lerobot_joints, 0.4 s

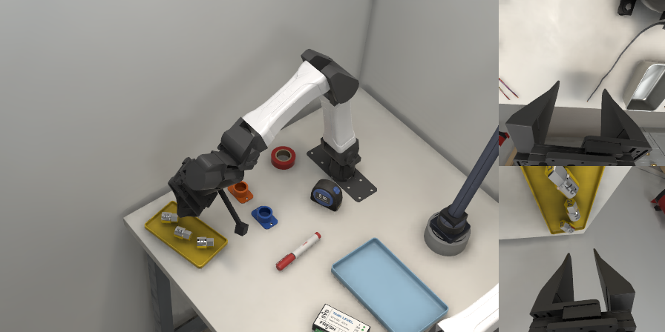R joints 1 13 99 38 126 55, 484 -362 112, 42 -58 -70, 87 48 12, 40. L joints 2 25 73 82 92 -3, 398 299 125, 0 4 -100, 9 100 4, 75. Camera 1090 588 1591, -41 -50 -76, -79 61 3
{"right_j1.pos": 1.2, "right_j2.pos": 12.6, "right_j3.pos": 99.4, "right_j4.pos": 37.7, "right_j5.pos": 126.2, "right_j6.pos": 54.8, "right_grip.pos": 53, "left_j1.pos": 1.7, "left_j2.pos": 24.8, "left_j3.pos": 73.4, "left_j4.pos": 81.7, "left_j5.pos": 92.3, "left_j6.pos": -3.3, "left_grip.pos": 100}

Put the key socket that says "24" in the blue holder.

{"right_j1.pos": 1.3, "right_j2.pos": 12.7, "right_j3.pos": 99.9, "right_j4.pos": 38.4, "right_j5.pos": 126.1, "right_j6.pos": 53.2, "right_grip.pos": 53, "left_j1.pos": 1.7, "left_j2.pos": 24.8, "left_j3.pos": 73.4, "left_j4.pos": 81.7, "left_j5.pos": 92.3, "left_j6.pos": -3.3, "left_grip.pos": 100}
